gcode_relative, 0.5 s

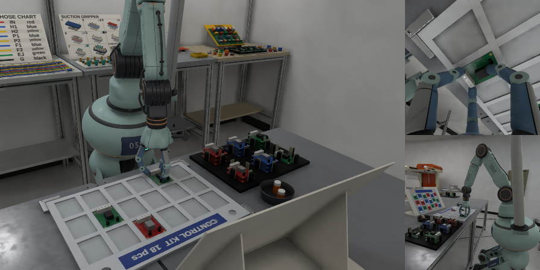R 329 -76 13, 1 0 -100, 53 -85 0, 47, tips 0 -27 147, 33 19 146, -26 15 146. Base. Camera 1119 -484 528, -74 54 -40, 57 82 5

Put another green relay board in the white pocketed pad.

G91 G1 X-0.7 Y-0.1 Z-3.7 A0.0 B0.0 C0.0 S47.8
M100 (thumb) 0.0 -4.4 0.4
M100 (index) 3.5 2.4 0.0
M100 (middle) -3.9 2.5 0.9
